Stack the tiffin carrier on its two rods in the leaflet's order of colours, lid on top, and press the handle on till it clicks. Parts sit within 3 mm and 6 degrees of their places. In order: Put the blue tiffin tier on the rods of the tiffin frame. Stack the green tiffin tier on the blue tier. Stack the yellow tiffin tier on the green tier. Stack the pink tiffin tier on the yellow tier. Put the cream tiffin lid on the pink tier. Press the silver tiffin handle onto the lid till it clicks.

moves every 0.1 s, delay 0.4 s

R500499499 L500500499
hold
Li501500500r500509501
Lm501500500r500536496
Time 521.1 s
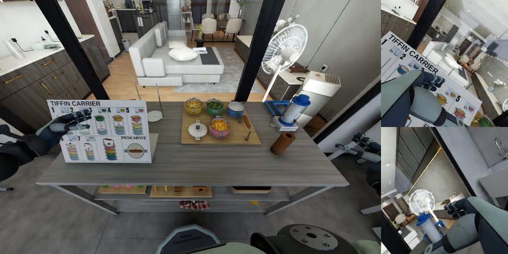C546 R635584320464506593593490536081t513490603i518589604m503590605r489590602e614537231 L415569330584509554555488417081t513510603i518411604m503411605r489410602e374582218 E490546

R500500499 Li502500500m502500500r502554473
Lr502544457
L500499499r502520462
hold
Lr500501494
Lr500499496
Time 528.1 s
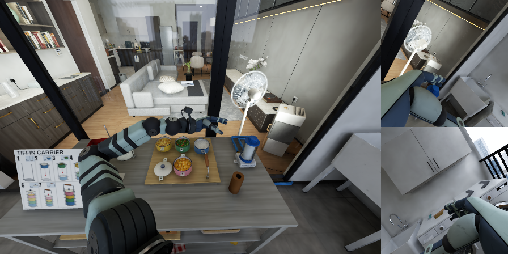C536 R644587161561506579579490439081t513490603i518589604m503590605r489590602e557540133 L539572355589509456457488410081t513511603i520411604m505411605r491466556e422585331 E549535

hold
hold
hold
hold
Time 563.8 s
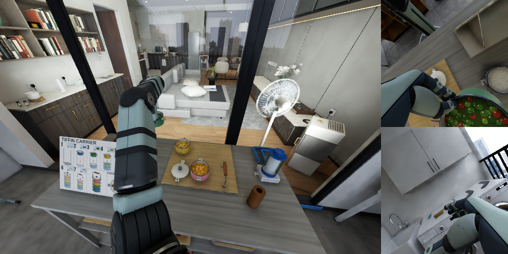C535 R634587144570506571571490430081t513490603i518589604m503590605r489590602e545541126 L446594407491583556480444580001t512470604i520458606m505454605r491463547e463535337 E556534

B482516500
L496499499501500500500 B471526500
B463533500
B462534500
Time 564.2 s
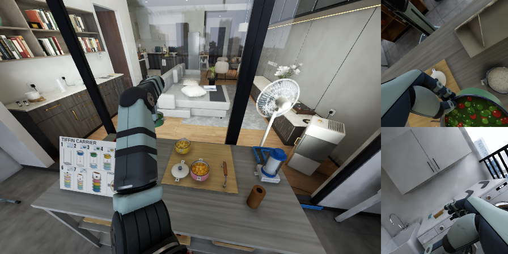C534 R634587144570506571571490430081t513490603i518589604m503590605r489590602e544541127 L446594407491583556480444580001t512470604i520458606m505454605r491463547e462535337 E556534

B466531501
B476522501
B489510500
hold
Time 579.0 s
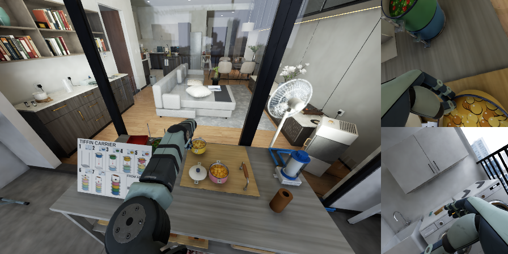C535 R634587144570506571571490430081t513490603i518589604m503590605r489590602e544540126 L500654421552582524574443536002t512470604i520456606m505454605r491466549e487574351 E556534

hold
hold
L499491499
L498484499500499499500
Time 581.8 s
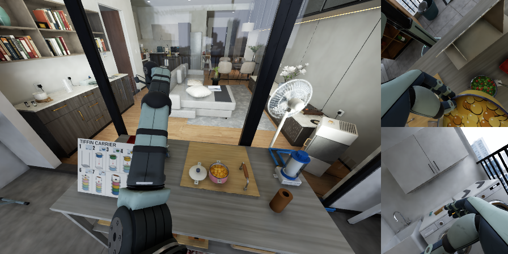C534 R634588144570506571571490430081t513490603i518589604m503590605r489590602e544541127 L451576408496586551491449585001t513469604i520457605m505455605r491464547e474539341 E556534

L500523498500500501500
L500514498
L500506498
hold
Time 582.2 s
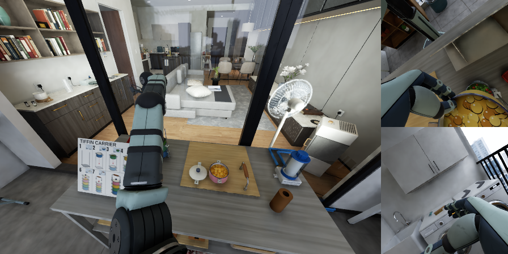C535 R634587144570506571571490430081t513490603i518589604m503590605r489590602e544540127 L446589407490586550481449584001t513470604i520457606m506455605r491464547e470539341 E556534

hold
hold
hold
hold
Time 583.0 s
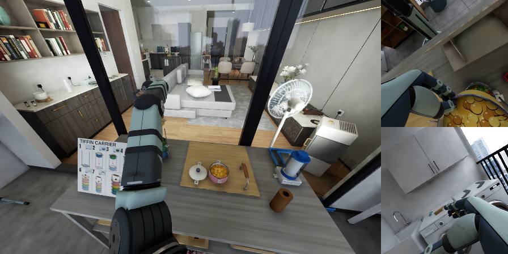C535 R634587144570506571571490430081t513490603i518589604m503590605r489590602e544540127 L447597407489586550481449584001t513470604i520457606m506454605r491464547e468541342 E556534

hold
L499499499
L499502498
L499505498501499500500
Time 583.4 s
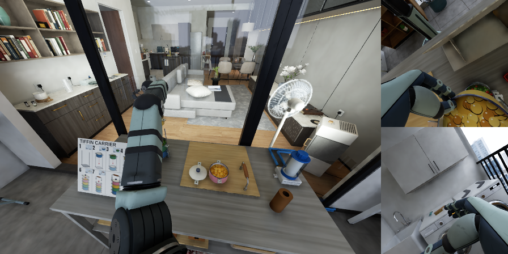C535 R634587144570506571571490430081t513490603i518589604m503590605r489590602e544540127 L446596407489586550481449584002t513470604i520457606m506454605r491464547e468541342 E556534

L500508499500499500500
L499511499500499500500
L499513499
L499513499
L500512498
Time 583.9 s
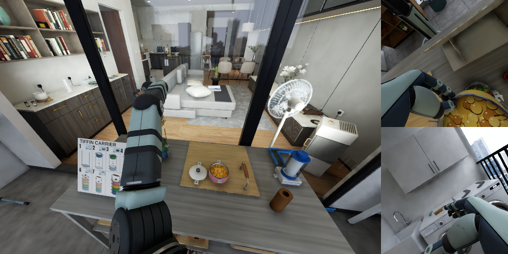C535 R634587144570506571571490430081t513490603i518589604m503590605r489590602e544540127 L446598407489586550481449584001t513470604i520457606m506454605r491464547e467541342 E556534

L500511498
L499509499
L499506499
hold
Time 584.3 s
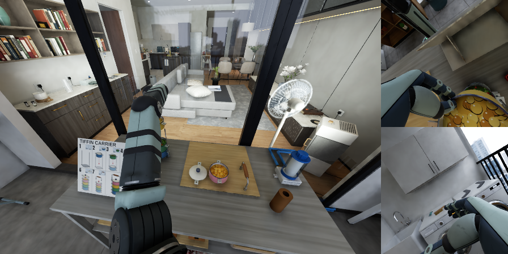C535 R634587144570506571571490430081t513490603i518589604m503590605r489590602e544540127 L446604407489586549480449584001t513470604i520457606m506454605r491464547e466543343 E556534

Lt501490496
hold
hold
L500500499500499500500
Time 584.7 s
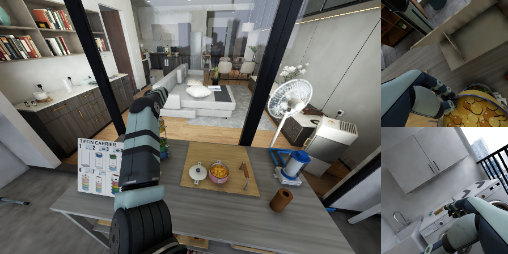C535 R634587144570506571571490430081t513490603i518589604m503590605r489590602e544540127 L446608407489586549480449584001t513470604i520457606m506454605r491464547e464545343 E556534

L500503499500499499500
L500505499
L500505499
L499505499
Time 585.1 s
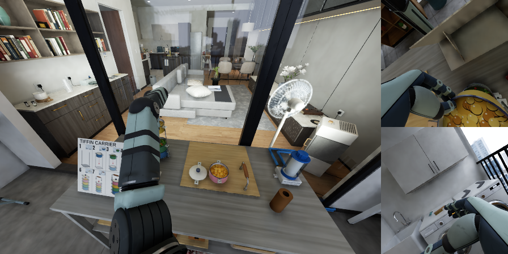C535 R634587144570506571571490430081t513490603i518589604m503590605r489590602e544540127 L446609407489586549480449584001t512470604i520457605m506454605r491464547e464545343 E556534

L499504498
L500502498
hold
Lt503489497
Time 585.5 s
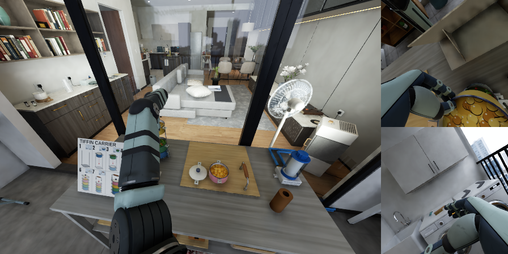C535 R634587144570506571571490430081t513490603i518589604m503590605r489590602e544540127 L447611407489587549479450584002t512470604i520457605m506454605r491464547e463546343 E556534

hold
L499498499
L499503499
L499510499
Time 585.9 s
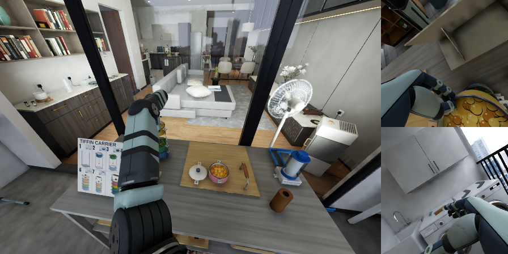C535 R634587144570506571571490430081t513490603i518589604m503590605r489590602e544540127 L447613407489587549479450584002t512470604i520457605m506454605r491464547e462546344 E556534

L499518499
L499524499501500499500
L499529498
L499531499502499499500
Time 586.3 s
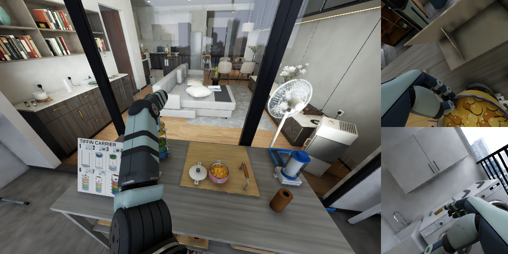C534 R634587144570506571571490430081t513490603i518589604m503590605r489590602e544540127 L446614407489587549479450584001t512470604i520457605m506454605r491464547e462547344 E556534

L499527499
L499521499
L499514499
L499509499
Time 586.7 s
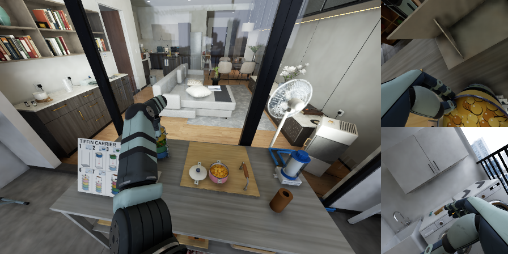C535 R634587144570506571571490430081t513490603i518589604m503590605r489590602e544540127 L447624407490587549478450584001t512470604i520457605m506454605r491464547e458551345 E556534

L500504499
hold
hold
L499499499
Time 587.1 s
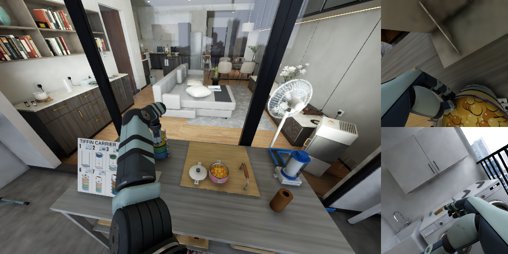C535 R634587144570506571571490430081t513490603i518589604m503590605r489590602e544540127 L446634407490586550478449583001t513470604i520457605m506454605r491464547e454556345 E556534

hold
hold
L499500499t502492498i499506498
L499500500500500499500t501497499i500502499m500501500
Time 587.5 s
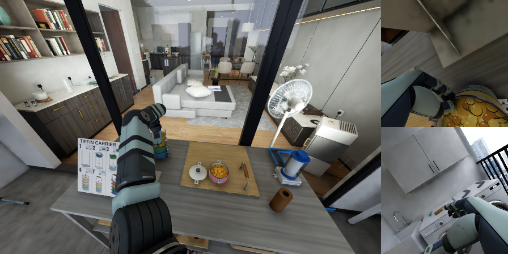C534 R634587144570506571571490430081t513490603i518589604m503590605r489590602e544540127 L447635407490586550478449583001t512470604i520457605m506454605r491464547e454557346 E556534

Lt500500499i500499500m500499500
Lt500500499
Li500499500m500498500
Lt501500500i500499500m500498500
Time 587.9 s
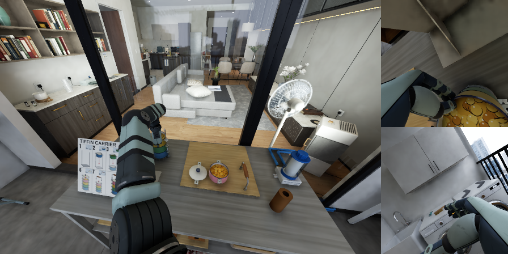C534 R634587144570506571571490430081t513490603i518589604m503590605r489590602e544540127 L446635407490586550478449583002t512470604i520458605m506455605r491464547e454557346 E556534

L500499499t501503500i500497500m500496500
Lt501506500i499491499m500494500r500501502
Lt500506500i499489499m500494500r500501504
Lt500503500i500493500r500501504
Lt500500501r500501505
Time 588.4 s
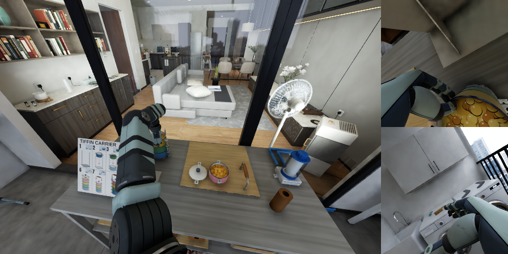C534 R634587144570506571571490430081t513490603i518589604m503590605r489590602e544540127 L446635407490586550477449583005t512472604i520455605m506452605r491464547e454557346 E556534

Lt500498501r500501504
Lr500501504
hold
hold
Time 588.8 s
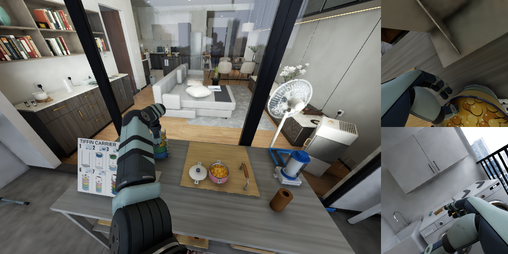C534 R634587144570506571571490430081t513490603i518589604m503590605r489590602e544540127 L446635407491586550477449583019t512477604i520446605m506447605r491465550e454557346 E556534

hold
hold
L500500499
hold
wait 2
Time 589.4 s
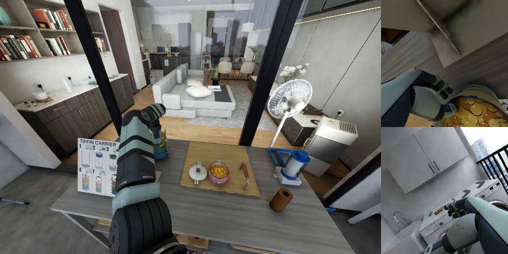C534 R634587144570506571571490430081t513490603i518589604m503590605r489590602e544540127 L446635407491586550477449583017t513476605i520446605m506446605r491466555e454557346 E556534

L500491499t500503499i500497500m499497500
L501484498500501500500
L511484494501507501500t500503500m500497501
L521491488501512501500
L528498484501516501500i500499500
L531505483500519500500
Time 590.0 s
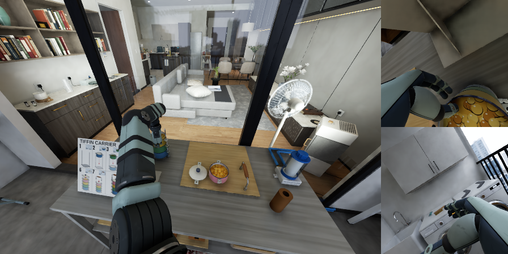C535 R634587144570506571571490430081t513490603i518589604m503590605r489590602e544540127 L447633407491586550477449583020t512477604i520444605m505444605r491466555e454556346 E556534

L533508483500520500500
L534509484501520500500
L534509483501519500500
L534508483501519500500
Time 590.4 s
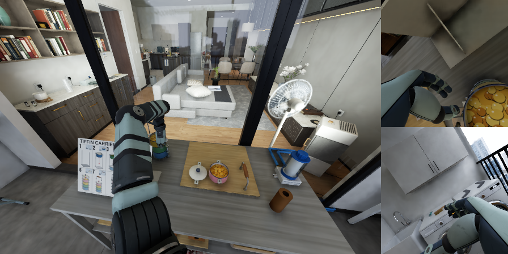C534 R634587144570506571571490430081t513490603i518589604m503590605r489590602e544540127 L456631402499585552494448585024t512479605i520443605m506442606r491466555e451551343 E556534

L534508483501519500500
L534509483501520500500e510494501
L533509484501520500500
L533508484501520500500
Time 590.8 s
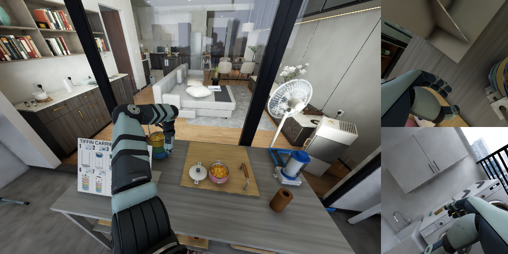C534 R634587144570506571571490430081t513490603i518589604m503590605r489590602e544540127 L471635396514585551518447583024t512479605i520442605m506442606r491466555e450549342 E556534

L534509484500519499500
L534509484500519499500
L534509484501519499500
L534508483501520499500
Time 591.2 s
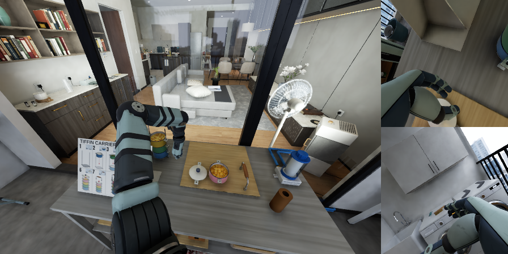C534 R634587144570506571571490430081t513490603i518589604m503590605r489590602e544540127 L486638389528584547541446573024t512479605i520442605m506442606r491466555e454547342 E556534

L534508483501520499500
L534508484501520499500
L534508485501520499500
L534508485500519499500
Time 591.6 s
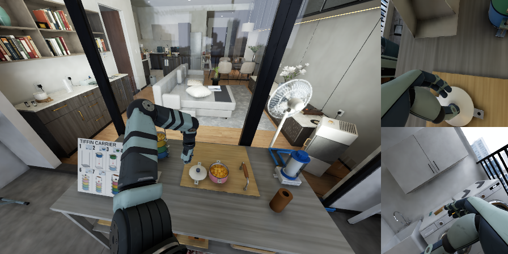C534 R634587144570506571571490430081t513490603i518589604m503590605r489590602e544540127 L502642382541583538559445558024t512479605i520442605m506442606r491466555e461546344 E556534

L532508485500518499500
L528507487501516499500
L521505490501512499500
L513503493500508499500
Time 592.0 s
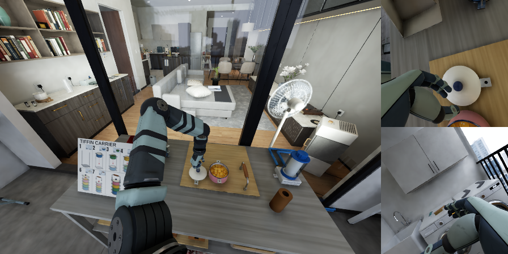C534 R634587144570506571571490430081t513490603i518589604m503590605r489590602e544540127 L516646375551582525573443538024t512479605i520442605m506442606r491466555e471545345 E556534

L505501497
L501500499500501500500
hold
hold
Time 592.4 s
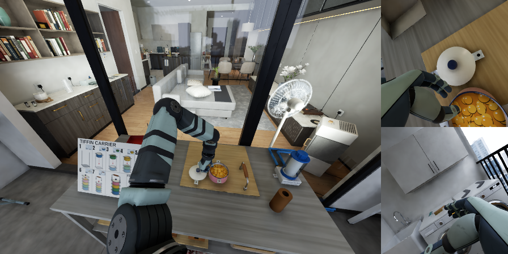C534 R634588144570506571571490430081t513490603i518589604m503590605r489590602e544540127 L527649370555582515579443522024t512479605i520442605m506442606r491466555e481546344 E556534

hold
hold
L498500501
hold
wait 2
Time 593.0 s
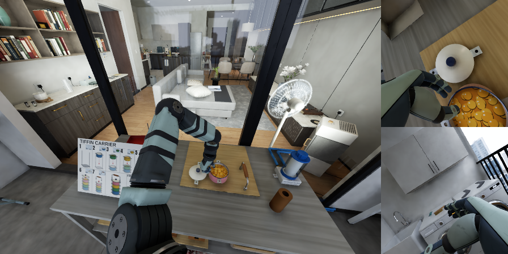C534 R634587144570506571571490430081t513490603i518589604m503590605r489590602e544540127 L528649369556582514579443520024t512479605i520442605m506442606r491466555e483546344 E556534

L498505500
L498512499
L499518499499501499500
L500520500
L499519500500500500500
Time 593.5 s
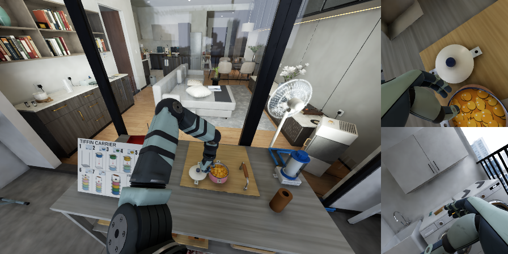C534 R634587144570506571571490430081t513490603i518589604m503590605r489590602e544540127 L528649370556582514579443520024t512479605i520442605m506442606r491466555e483546344 E556534

L499514499
L499507499
hold
L499500500
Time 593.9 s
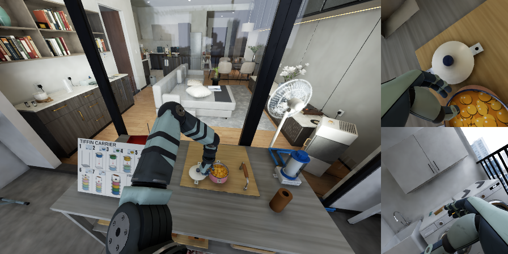C534 R634587144570506571571490430081t513490603i518589604m503590605r489590602e544540127 L528656369556582513579442520024t512479605i520442605m506442606r491466555e485550346 E556534

hold
Lt500497500i500501500m500503500
Lt500494500i500504500m500506500
Lt500494500
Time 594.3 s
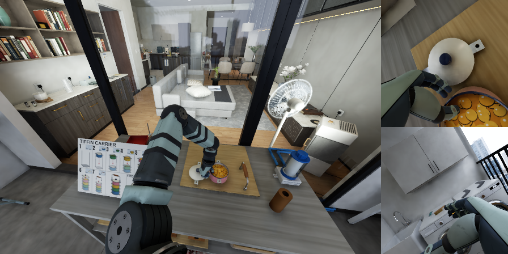C534 R634587144570506571571490430081t513490603i518589604m503590605r489590602e544540127 L528660369556582513579442520024t512479605i520442605m506442606r491466555e486552347 E556534

Lt500494499i500504500m500506499
Lt500495499i500505500m500506499
Lt500495500m500506500
Li500505500m500505500
Lt500502500i500505500m500501500
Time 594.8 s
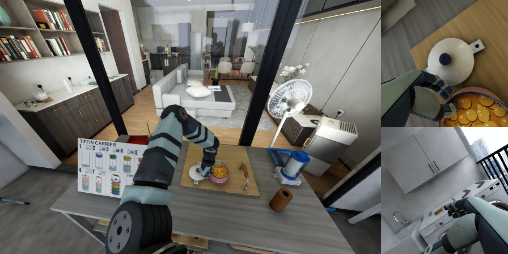C534 R634587144570506571571490430081t513490603i518589604m503590605r489590602e544540127 L528660369556582513579442520018t512475605i520444605m506446606r491466555e486553347 E556534

Li500505500m500499499
Li500505500
Lt500499500i500504500m500501500
Lt501494499i499502499m499503500
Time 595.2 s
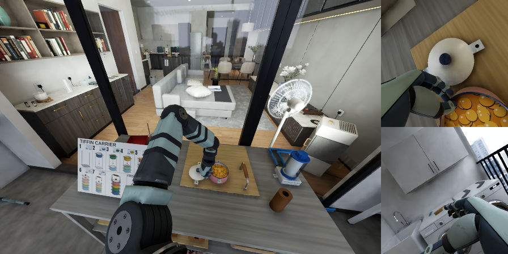C534 R634587144570506571571490430081t513490603i518589604m503590605r489590602e544540127 L528660369556582513579442520007t512471605i520450605m506453606r491466555e486552347 E556534

Lt501489497i498503498m499505498r500500498
Lt501486496i498504498m499505498
Lt501488496i499504498r500500497
Li499505498m500505497
